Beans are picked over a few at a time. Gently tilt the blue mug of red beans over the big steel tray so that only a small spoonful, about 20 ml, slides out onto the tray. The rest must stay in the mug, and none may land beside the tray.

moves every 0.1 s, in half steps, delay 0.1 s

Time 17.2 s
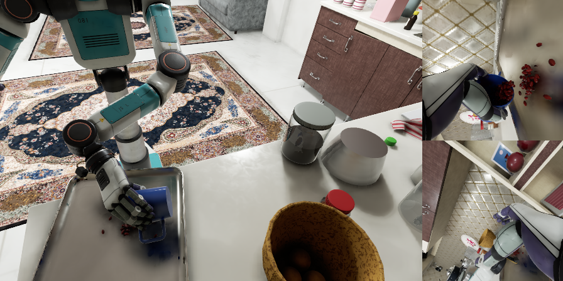C544 R390573345599488511512504401093t515490622i521603619m504605623r487605619l472601598e302617430 L465629323574567499486517597074t517495623i521403621m504410623r487413619l472412605e472588418

hold
hold
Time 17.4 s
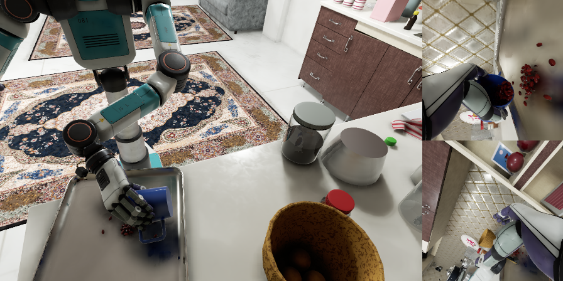C544 R390573345599488511512504401093t515490622i521603619m504605623r487605619l472601598e302617430 L465629323575567499486517597074t517495623i521403621m504410623r487413619l472412605e472588418

hold
hold
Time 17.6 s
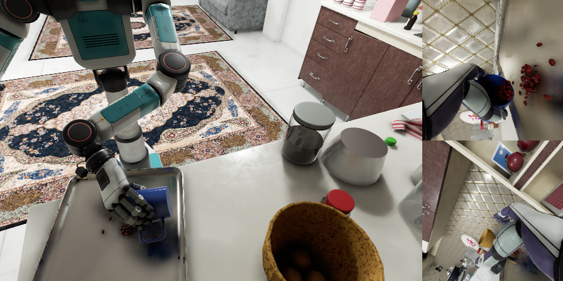C544 R390573345599488511512504401093t515490622i521603619m504605623r487605619l472601598e302617430 L465629323575567499486517597074t517495623i521403621m504410623r487413619l472412605e472588418

hold
L485496503
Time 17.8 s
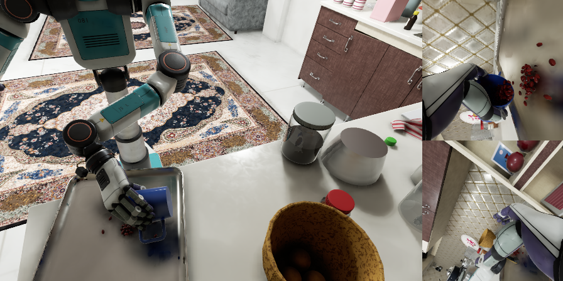C544 R390573345599488511512504401093t515490622i521603619m504605623r487605619l472601598e302617430 L465629323575567499486517597074t517495623i521403621m504410623r487413619l472412605e472588418

L480496503
L509496508
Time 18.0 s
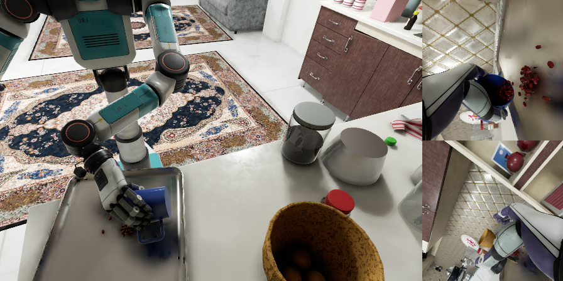C544 R390573345599488511512504401093t515490622i521603619m504605623r487605619l472601598e302617430 L463629322574567499486517598074t517495623i521403621m504410623r487413619l472412605e471588418

L544496511
L532498509
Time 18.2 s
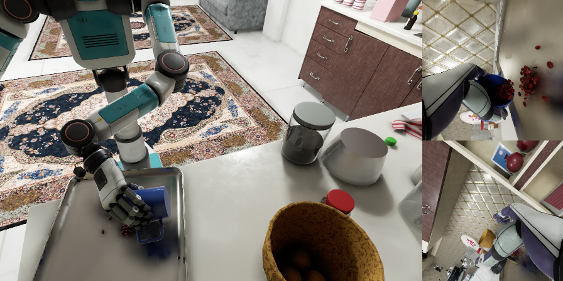C544 R389573345599488511512504401093t515490622i521603619m504605623r487605619l472601598e301617430 L465629323575567499486517597074t517495623i521403621m504410623r487413619l472412605e471588418

L493498505
L478496502
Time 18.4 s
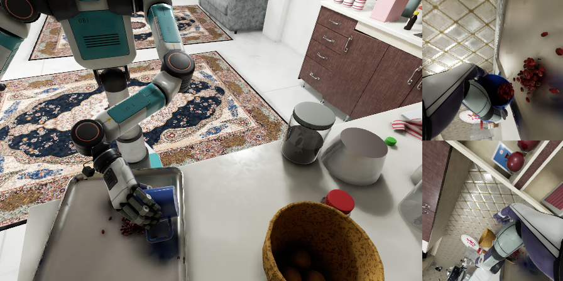C544 R391573345599488511512504401093t515490622i521603619m504605623r487605619l472601598e302617430 L468629323574567499485517597074t517495623i521403621m504410623r487413619l472412605e474588420

L487494502
L497494505
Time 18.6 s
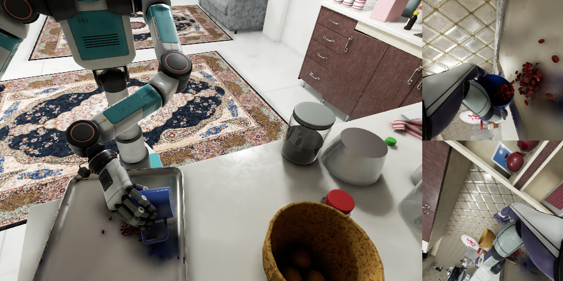C544 R390573344599488511512504401093t515490622i521603619m504605623r487605619l472601598e302617430 L466629322575567499486517597074t517495623i521403621m504410623r487413619l472412605e473588419

L497496510
R500498504 L498496508
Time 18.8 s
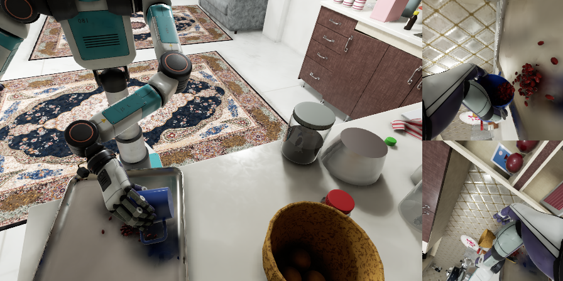C544 R389573345599488511511504401093t515490622i521603619m504605623r487605619l472601598e301617431 L465629323574567499486517598074t517495623i521403621m504410623r487413619l472412605e472588418

L504498505
R503500499
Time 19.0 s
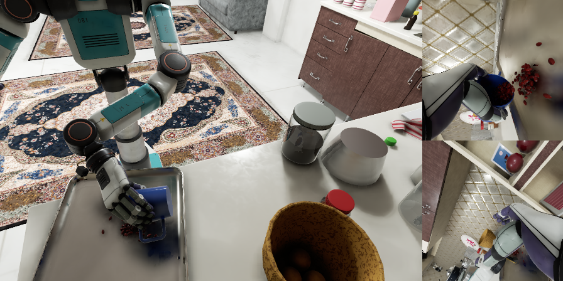C544 R389573346599488511512504401093t515490622i521603619m504605623r487605619l472601598e301617431 L465629323575567499486517598074t517495623i521403621m504410623r487413619l472412605e472588419

R501498503
hold
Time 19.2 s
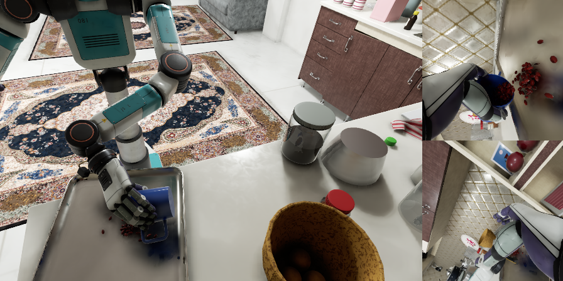C544 R390573345599488511512504401093t515490622i521603619m504605623r487605619l472601598e301618430 L466629323575567499486517597074t517495623i521403621m504410623r487413619l472412605e473588419

L498494503
R497500501 L499496502
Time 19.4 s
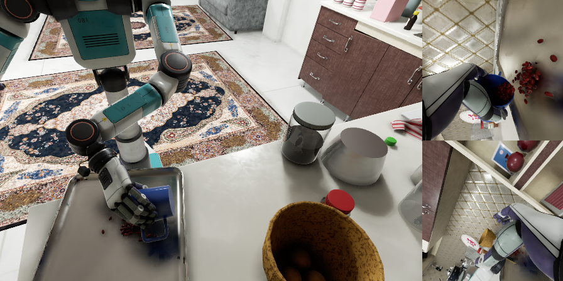C544 R390573345599488511512504401093t515490622i521603619m504605623r487605619l472601598e302617430 L466629323575567499486517597074t517495623i521403621m504410623r487413619l472412605e473588419

L498496503
L497496505
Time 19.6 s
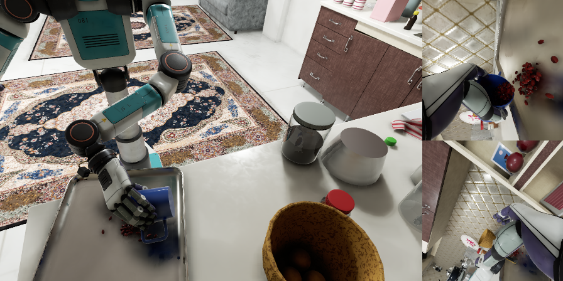C544 R390573344599488511512504401093t515490622i521603619m504605623r487605619l472601598e301617430 L466629323575567499486517598074t517495623i521403621m504410623r487413619l472412605e473588419

R499498506
R496498507
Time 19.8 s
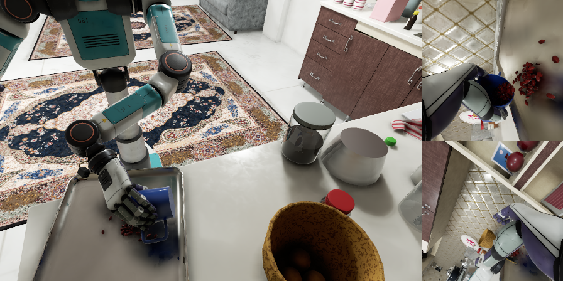C544 R390573344599488511512504401093t515490622i521603619m504605623r487605619l472601598e302617430 L466629323575567499486517597074t517495623i521403621m504410623r487413619l472412605e473588419

R494498506
R493498508 L496496507
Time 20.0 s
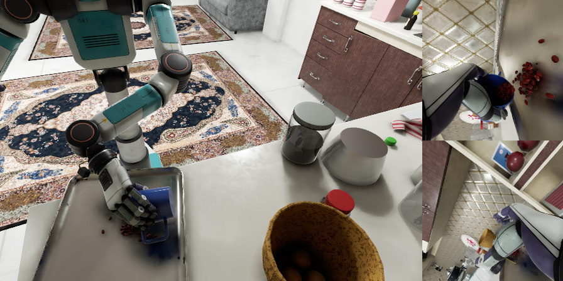C544 R390573345599488511512504401093t515490622i521603619m504605623r487605619l472601598e302617430 L466629323575567499485517597074t517495623i521403621m504410623r487413619l472412605e473588419

R495498504
hold
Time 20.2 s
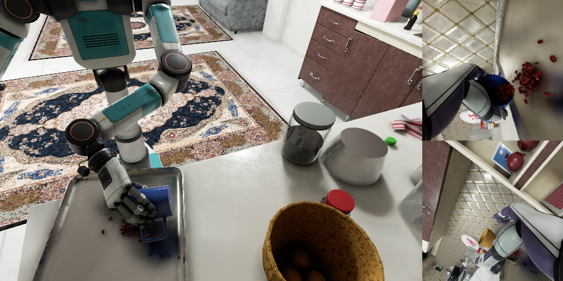C544 R390573345599488511512504401093t515490622i521603619m504605623r487605619l472601598e302617430 L466629323575567499486517597074t517495623i521403621m504410623r487413619l472412605e473588419

hold
hold
